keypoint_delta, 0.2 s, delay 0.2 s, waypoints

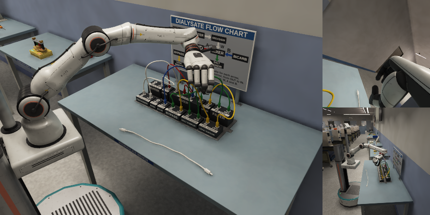R 154 582 905, 3 87 -50, 18 -49 -85, 8, tips 24 45 155, 25 88 157, 9 62 106, -14 57 94, -30 55 84. Base. Camera 836, -3 57 82, 100 5 0

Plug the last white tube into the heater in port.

R480575407528511536499517525t500500500i500500500m500500500r500500500l500500500 B500501500
